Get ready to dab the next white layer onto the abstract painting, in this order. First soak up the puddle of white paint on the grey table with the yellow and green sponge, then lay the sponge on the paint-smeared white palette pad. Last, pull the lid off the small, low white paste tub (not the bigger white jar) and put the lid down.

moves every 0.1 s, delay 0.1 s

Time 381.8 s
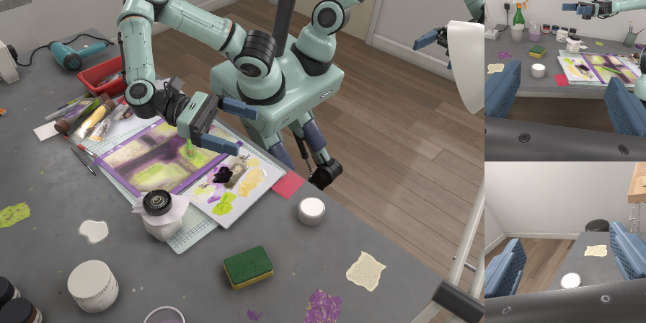C546 R495624388593508464464509407094e434597480 L611625459416507446446499584094e619580538

hold
Re503496499
Re507490497
Re511484495
R500500499501501500500e513483495
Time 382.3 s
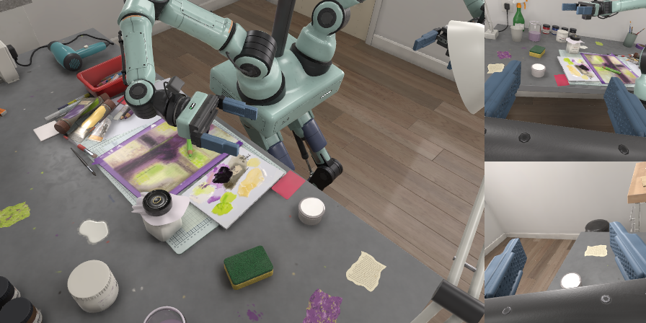C546 R495624388593508464464509407094e436594479 L611625459416507446446499584094e618580538

R501499496502503501500
R502498492504507502500
R503496486507512503500
R504498482510516504500
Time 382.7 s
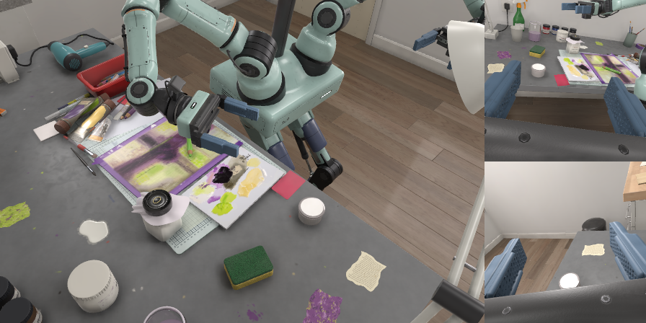C546 R496624386590511458457512410094e440589479 L611625459416507446446499584094e618580538

R504500479512518505500
R503502478513519505500
R501504478513520504500
R500507479513520504500
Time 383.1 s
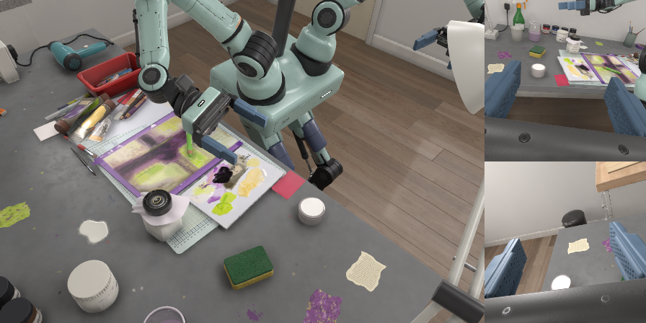C546 R497624378579523443439521424094e448581481 L611625459416507446446499584094e618580538

R499509480512520504500
R499510480512521503500
R498511481512521503500
R497511482511521502500
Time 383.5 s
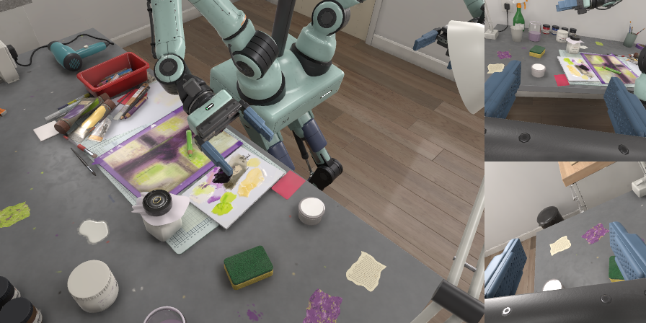C546 R497627372562535430422527444094e455575480 L611625459416507446446499584094e618580538

R495511483511521502500
R495511484510522502500
R494511485510522502500
R495511486510522502500
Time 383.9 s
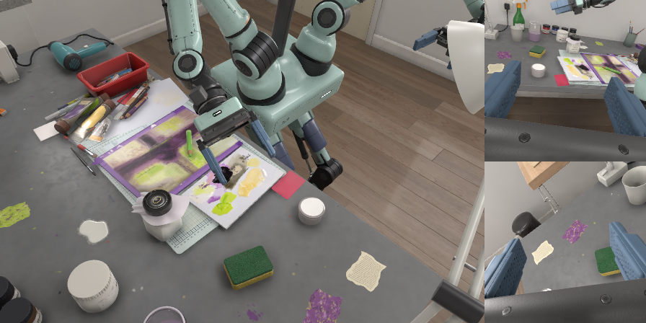C546 R495631366543545422410531468094e461571479 L611625459416507446446499584094e618580538

R495510486510522502500
R496509487509522502500
R496508487509522502500e537486485
R497508487508523502500e543486483
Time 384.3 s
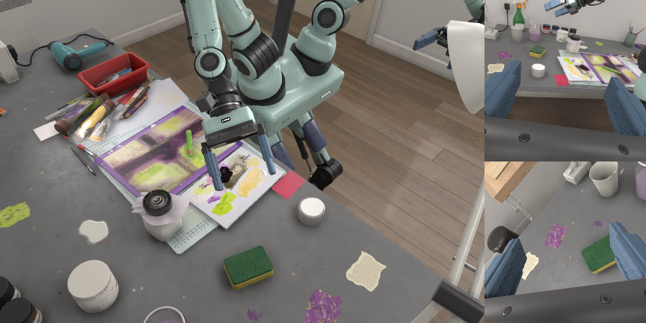C546 R494634362521555419405530496094e470567475 L611625459416507446446499584094e618580538

R498509488509523502500e542489480
R500511488509523501500e532495479
R501512489509522501500
R502513488509522501500
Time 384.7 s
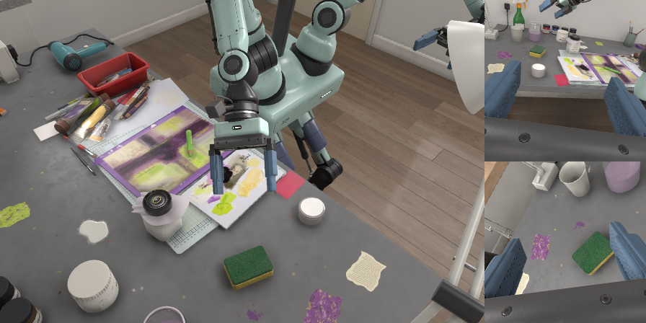C546 R493637358499563422407528524094e483564468 L611625459416507446446499584094e619580538

R503514488509522501500
R505516487509522501500
R505519487510522501500
R505523487511522500500
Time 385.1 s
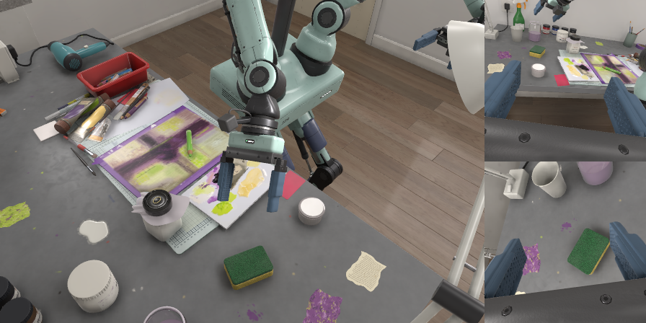C546 R495642353479571433416522549094e489567457 L611625459416507446446499584094e618580538

R505527488511521500500
R504530489512521499500
R502533490512520498500
R501536492512520497500
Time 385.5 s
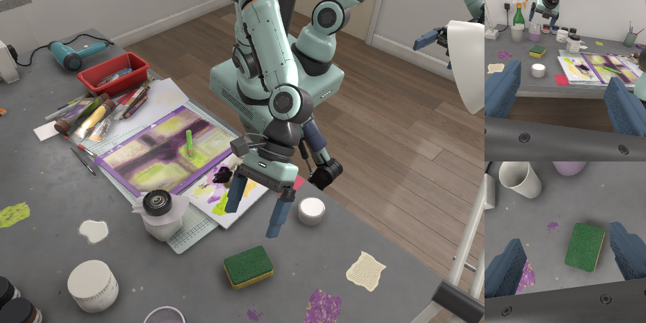C546 R496652349465579450431515571094e497573444 L611625459416507446446499584094e618580538

R499538494513520496500
R497539497513519495500
R496538499513519495500
R496534501511516495500
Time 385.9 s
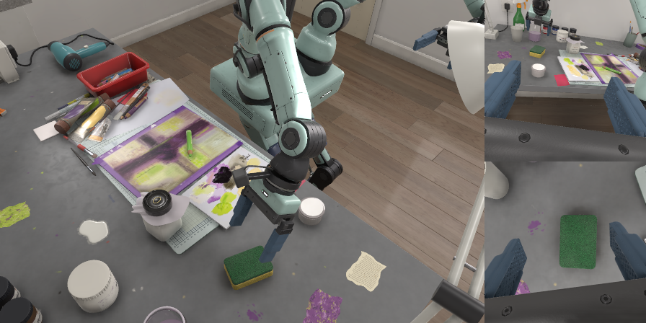C546 R495664348460587471449506586094e503582431 L611625459416507446446499584094e618580538

R497527501508513496500
R497518501505508497500
R498509501503504498500
hold
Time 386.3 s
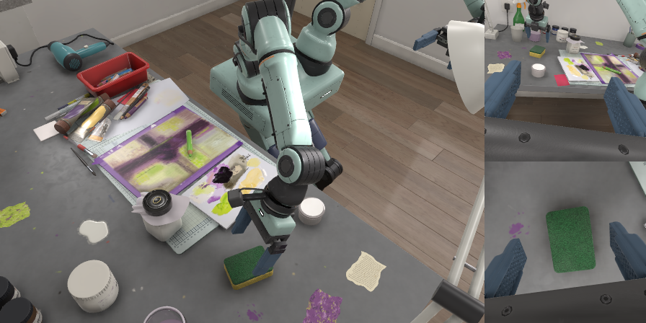C546 R494672348461590483460501592094e505588426 L611625459416507446446499584094e618580538

hold
hold
R500507500500500500497
R500515500500500500490
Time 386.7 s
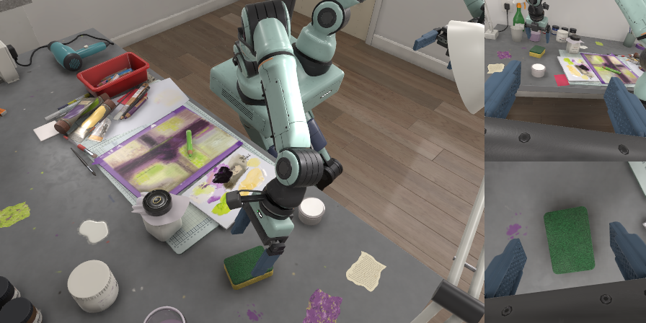C546 R494672348461591483460500592091e505589425 L611625459416507446446499584094e618580538

R499528501
R499536501500500500497
R499538501
R499533501
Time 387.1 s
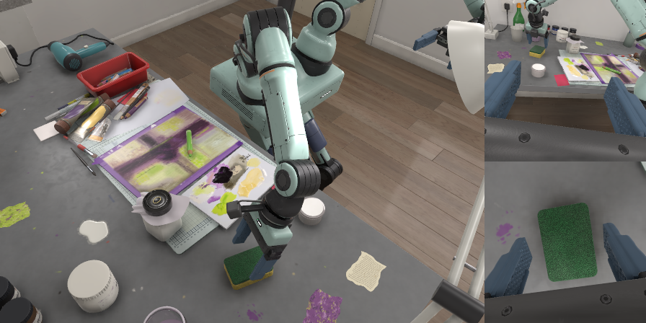C546 R494683349461591483460500592081e506592423 L611625459416507446446499584094e619580538

R499524501
R500515500
R500508500
hold
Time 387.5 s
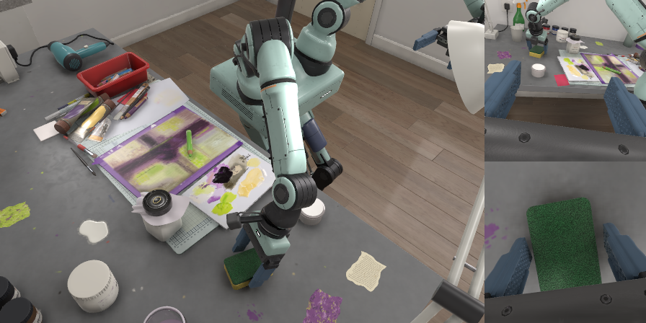C546 R494689349461591483460500592081e506595421 L611625459416507446446499584094e618580538

hold
R501500500500500500491
hold
hold
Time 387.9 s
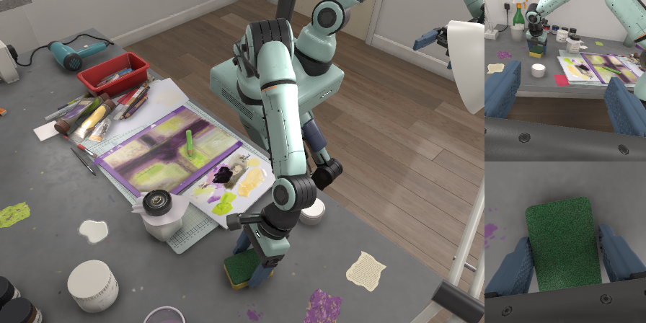C546 R494689349461591483460500592072e506595421 L611625459416507446446499584094e618580538

hold
R500500500500500500478
hold
hold
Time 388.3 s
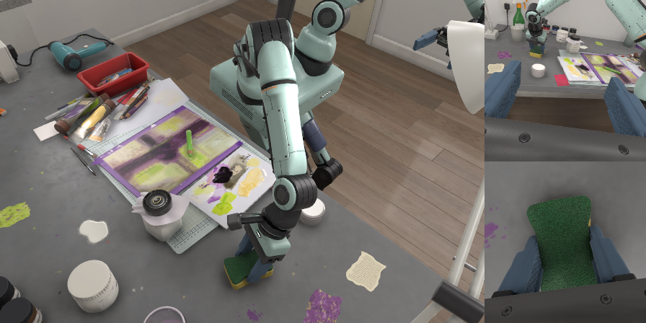C546 R494689349461591483460500592052e506595421 L611625459416507446446499584094e619580538

hold
hold
hold
R499493500
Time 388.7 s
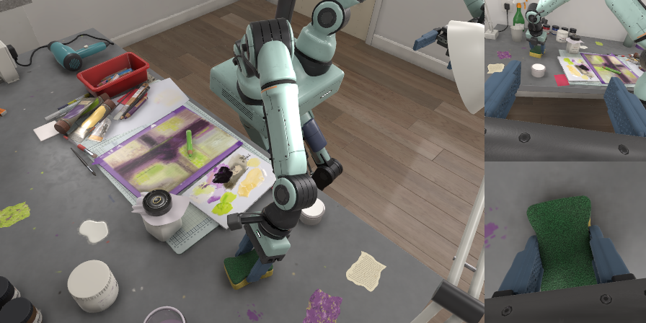C546 R494689349461591483460500592052e506595421 L611625459416507446446499584094e619580538

R497484501
R492468502500501500500
R485455504500502500500
R476448507500504500500
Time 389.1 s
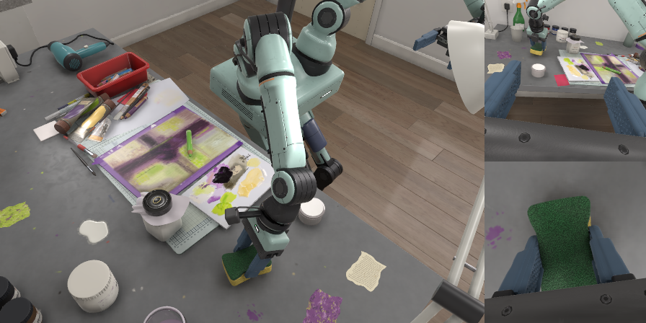C546 R492681349461591484461500592052e504591424 L611625459416507446446499584094e618580538

R467447510500505500500
R459451512500506500500
R452456514500507500500
R447463516500507500500
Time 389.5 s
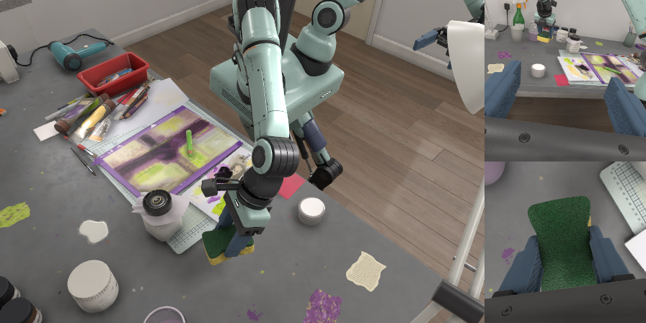C546 R479664353460591486467500594052e498583430 L611625459416507446446499584094e619580538

R443469517500508500500
R441475518500508500500
R439479519500508501500
R437484519501507501500
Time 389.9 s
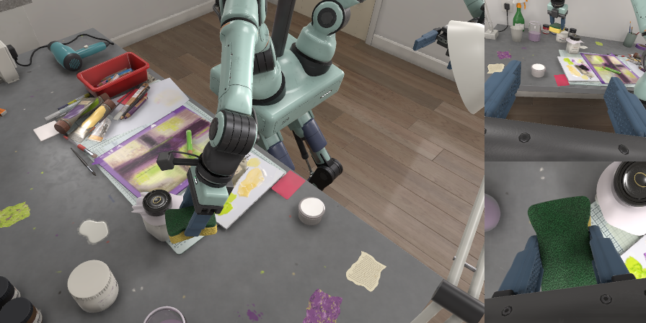C546 R463656357459591489475500597052e494580434 L611625459416507446446499584094e619580538

R436489519501507501500
R436494519500508500500
R435498519500508500500
R436504520500508500500
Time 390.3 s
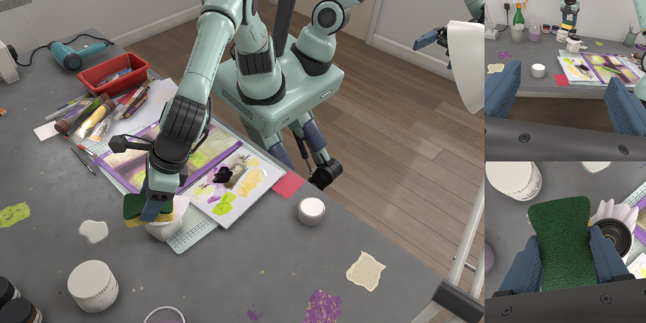C546 R439652364458591493484500599052e487579436 L611625459416507446446499584094e619580538

R436509519500507500500e478511495
R438515519500507500500e472514495
R439521518500507500500e468517495
R444530517500507500500e466520495
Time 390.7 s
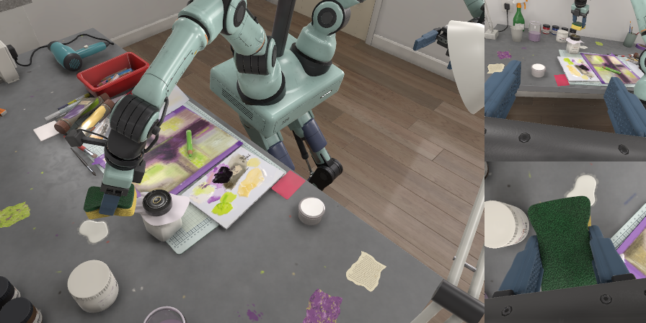C546 R420655370458591497492500600052e482582435 L611625459416507446446499584094e619580538

R450538515499507501500e465522496
R459545513e465523497
R469548510500504500500e468524498
R480541507e474520499
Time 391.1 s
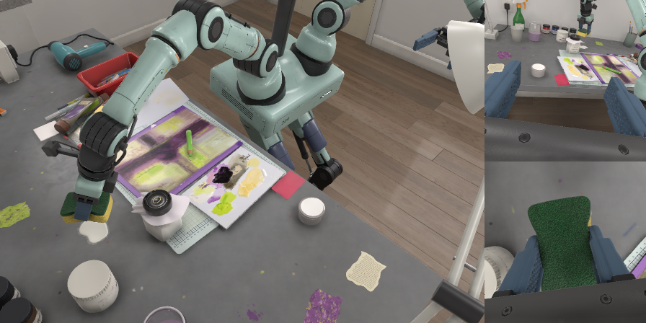C546 R404668374457590500499500600052e470590433 L611625459416507446446499584094e619580538

R489531503e482515500
R495517501e490507501
R499508500
hold
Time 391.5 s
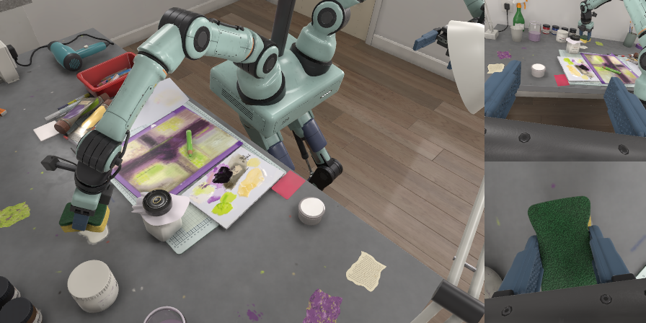C546 R400678375458591501500500600052e463595433 L611625459416507446446499584094e619580538

hold
hold
hold
R500506500
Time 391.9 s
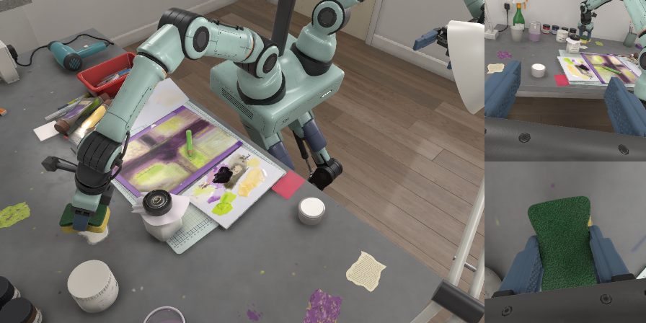C546 R400678375458591500500500600052e463595432 L611625459416507446446499584094e619580537

R500513500
R500522500e493509499
R500528500e491512498
R500528501
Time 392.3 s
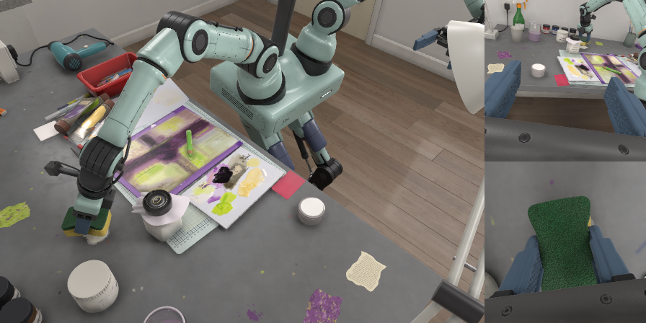C546 R400684375458591501500499600052e461598432 L611625459416507446446499584094e619580537

R500524500
R500517500499500500500
R500510500
hold
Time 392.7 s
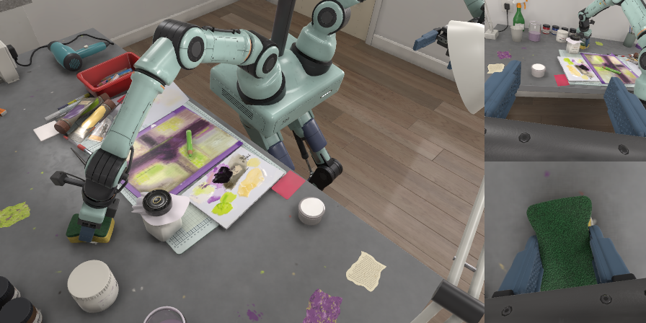C546 R400690375458591500500500600052e460601431 L611625459416507446446499584094e619580537

R500505501
R500505506
R500504512
R500504516
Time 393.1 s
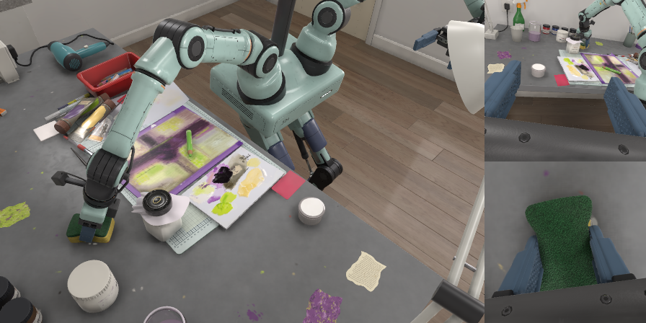C546 R400690376457590499500501600052e460600431 L611625459416507446446499584094e619580537

R500504517
R501504512
R503504504
R504504494
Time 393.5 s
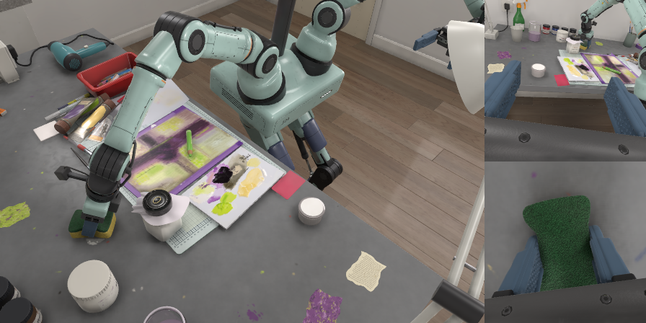C546 R400690379457590498500502600052e460597433 L611625459416507446446499584094e619580537

R504504485
R504503477
R502503471
R499503470
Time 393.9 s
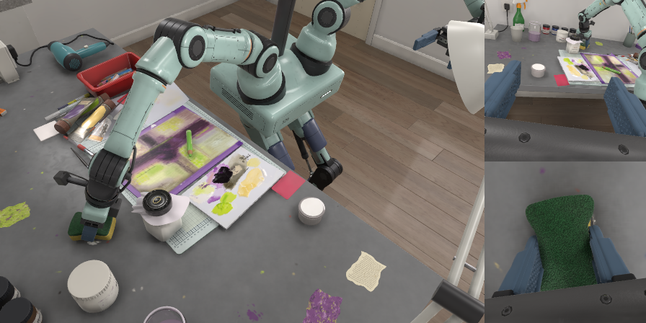C546 R401690374457590500500500600052e460602430 L611625459416506446446499584094e619580537

R496503476
R493503488
R492503500
R491502514
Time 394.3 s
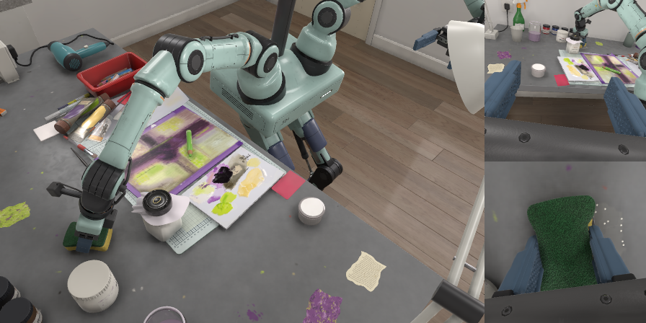C546 R400690369458591501501500600052e459607427 L611625459416506446446499584094e619580537

R492503526
R494502535
R499503540
R505503536501500500500
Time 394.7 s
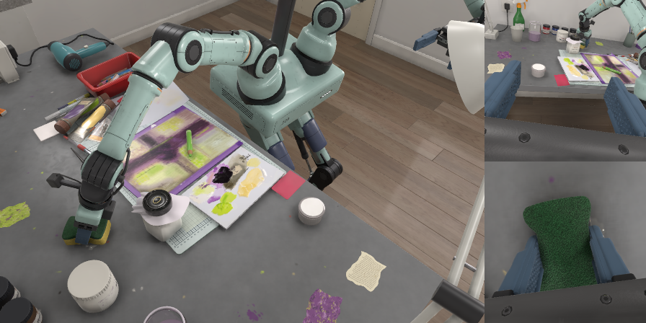C546 R397690376457591499500501600052e458602431 L611625459416507446446499584094e619580537

R510503527
R512503513
R513503499
R511503483
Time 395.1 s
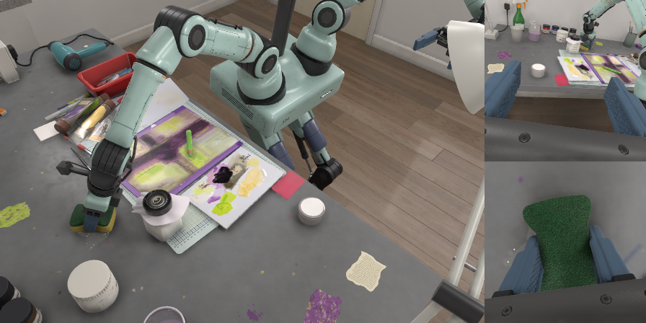C546 R400690383457590499500501600052e461595434 L611625459416507446446499584094e619580537

R510503470
R506503460
R501503457
R495503462
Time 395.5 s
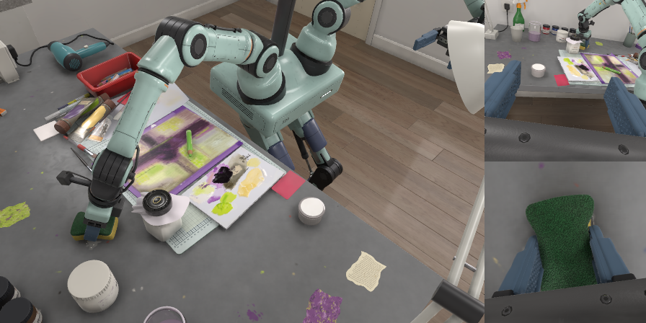C546 R402690373457590500500500600052e461602429 L611625459416506446446499584094e619580537

R491503472
R489503487
R488503502
R489503520
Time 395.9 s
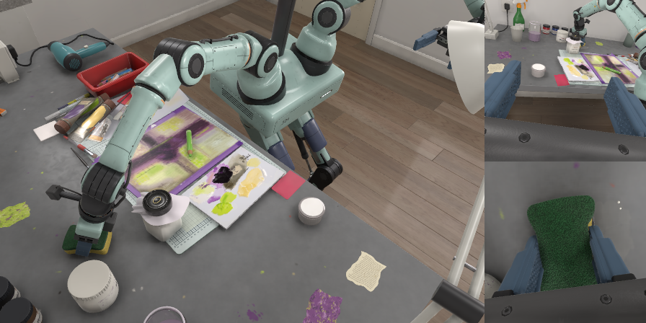C546 R399691367458591500500500600052e459609427 L611625459416506446446499584094e619580538

R491502533
R495503543
R500502546
R506503541
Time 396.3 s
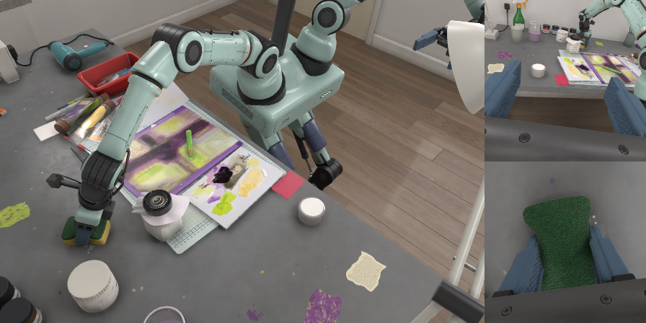C546 R397690378457590499499501600052e459600432 L611625459416507446446499584094e619580537

R510503531
R512503514
R513503498
R511503480
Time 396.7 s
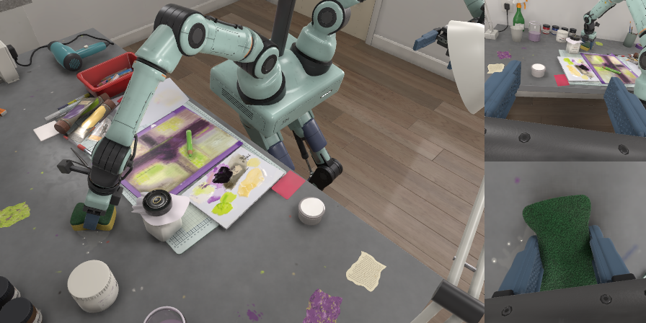C546 R400690384457590499500501600052e461594434 L611625459416507446446499584094e619580537

R510503466
R506503456
R501503453
R495503460
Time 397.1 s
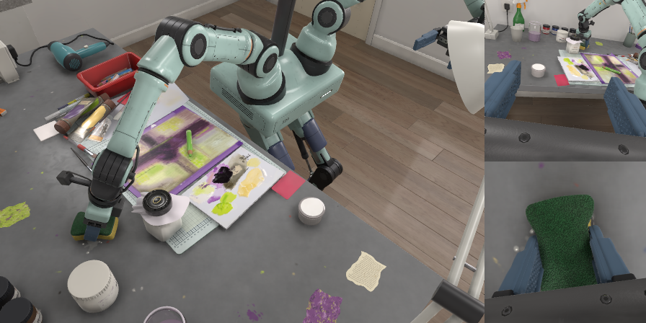C546 R402690373457590500500500600052e460602429 L611625459416506446446499584094e619580537

R491503470
R489503487
R488503503
R489502521
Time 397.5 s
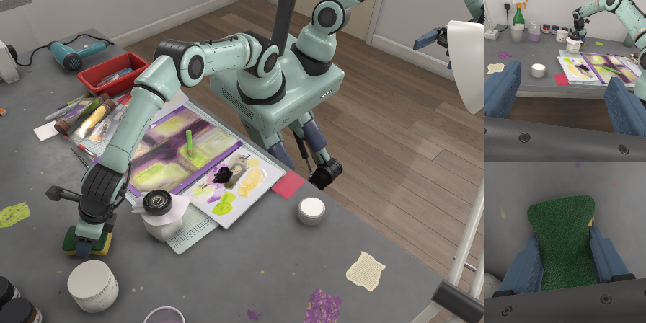C546 R399691366458591500500500600052e459609426 L611625459416506446446499584094e619580538

R491502535
R495503545
R501503548
R506503542
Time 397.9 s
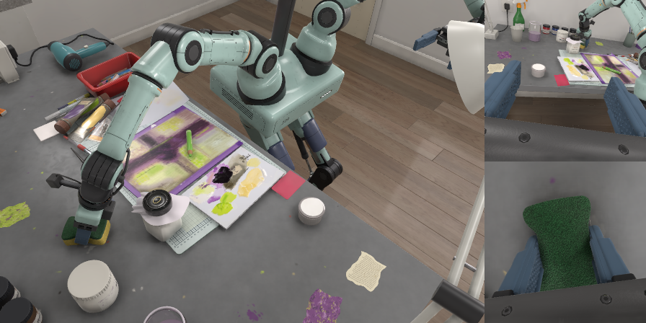C546 R397690378457590499499501600052e459600432 L611625459416507446446499584094e619580537

R509503533
R508503521
hold
hold
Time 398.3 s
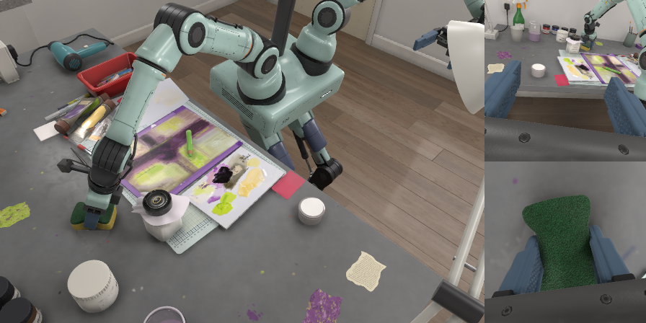C546 R400690386457590499499501600052e461594435 L611625459416507446446499584094e619580537

hold
hold
R500498503
R501491503
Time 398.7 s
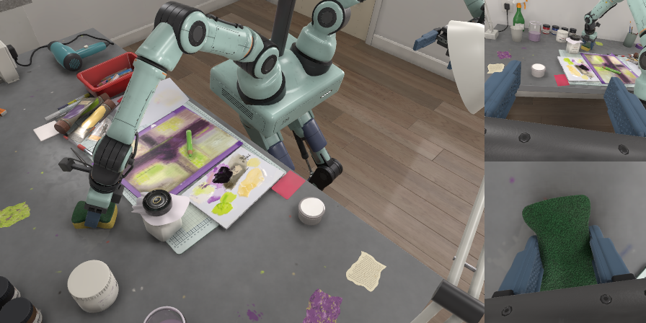C546 R400690386457590499499501600052e461593435 L611625459416507446446499584094e619580537

R502477503
R504462502
R510447502500498500500
R517441504500495500500
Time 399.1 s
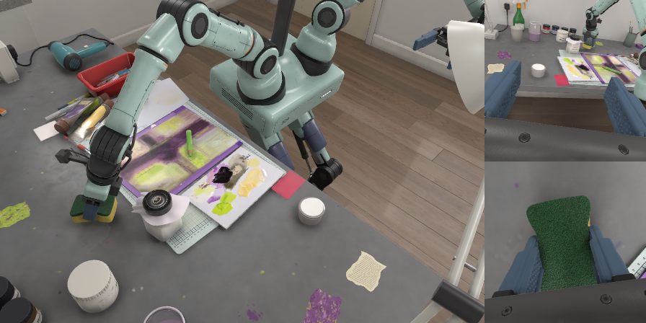C546 R401680387457591499499500600052e464588439 L611625459416507446446499584094e619580537

R526441507500492500500
R536445509501489500500
R546453512501488500500
R553462514501488500500
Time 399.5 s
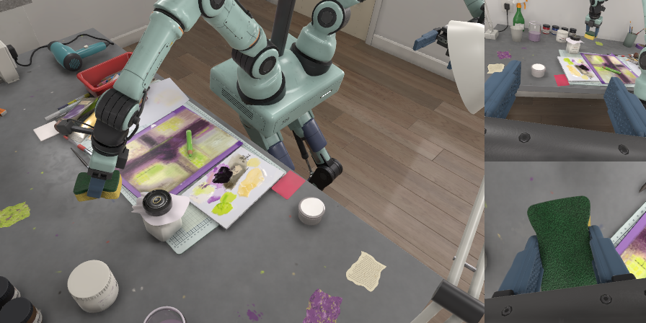C546 R410663389457590496490500600052e472578445 L611625459416507446446499584094e619580537

R559472516500488499500
R563481516500488499500
R566489516500487499500
R567496517500487500500
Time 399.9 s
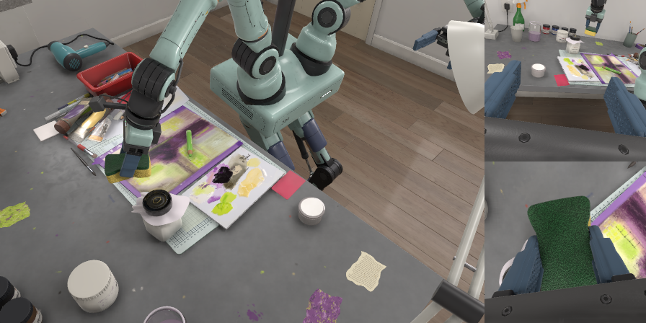C546 R432653395459591489474500597052e492566457 L611625459416507446446499584094e619580537

R567502518500487500500e533486535
R566507518501488500500e522489537
R565512518501488499500e511491536
R564517517500488499500e505494531
